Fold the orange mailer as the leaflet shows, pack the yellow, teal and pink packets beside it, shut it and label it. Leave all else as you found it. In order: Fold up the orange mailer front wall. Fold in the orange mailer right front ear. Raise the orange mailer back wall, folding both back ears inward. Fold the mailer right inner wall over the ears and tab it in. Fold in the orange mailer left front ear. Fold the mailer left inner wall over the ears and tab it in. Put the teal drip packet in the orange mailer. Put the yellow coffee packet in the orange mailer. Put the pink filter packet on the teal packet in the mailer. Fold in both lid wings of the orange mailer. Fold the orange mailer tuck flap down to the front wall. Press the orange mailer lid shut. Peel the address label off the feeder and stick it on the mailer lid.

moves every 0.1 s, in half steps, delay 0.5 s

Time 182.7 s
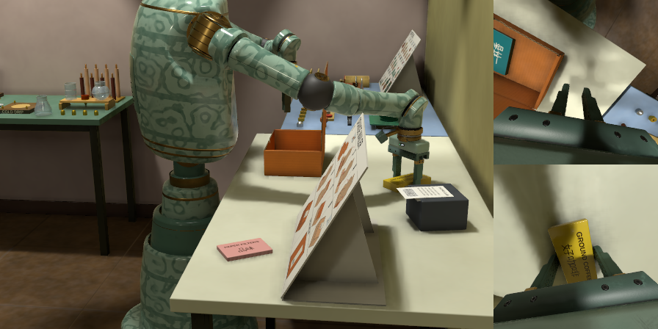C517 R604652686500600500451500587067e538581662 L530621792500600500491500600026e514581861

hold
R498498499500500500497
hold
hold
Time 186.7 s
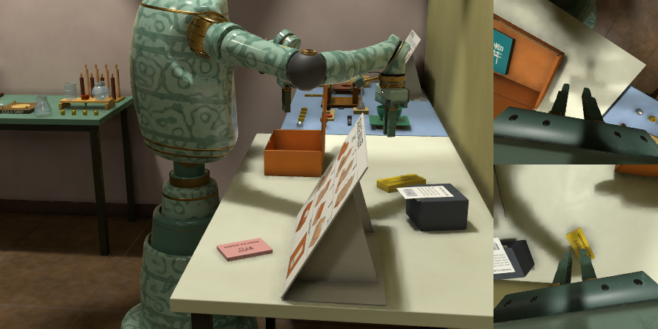C517 R589615681500600500484500599013e530563641 L530621792500600500491500600026e515581861

R500510500500496500540
R509542502501484498540
R516572503501474498540
R519586503500470500533
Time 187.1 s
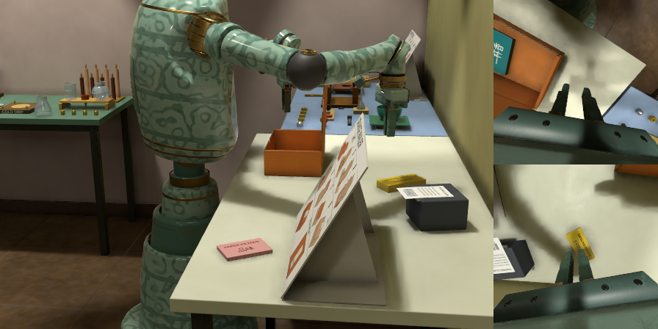C517 R589615681499600500484500599005e531563641 L530621792500600500491500600026e515581861

R516576503498472499500
R507542504500484497500
R502512501
hold
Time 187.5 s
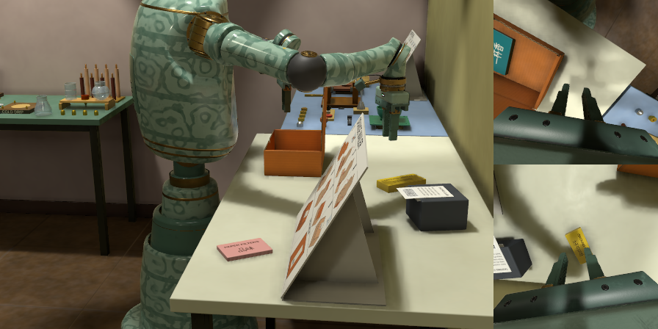C517 R591621681500600500476500597057e531568643 L530621792500600500491500600026e514581861

R498500499500500500500
hold
hold
R516526509500498500497
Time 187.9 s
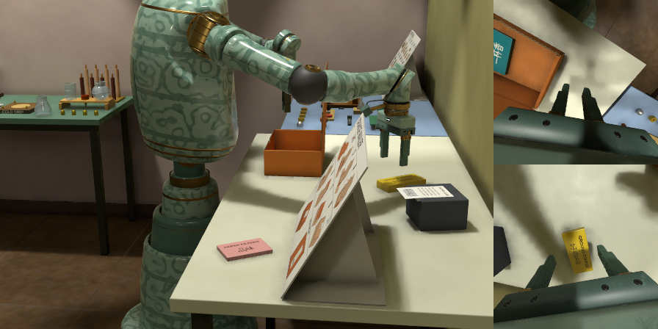C517 R594634682500600500462500592078e532573646 L530621792500600500491500600026e515581861

R534552516
R531560516500498500497
R521554510
R509550505498498499497
R502544501
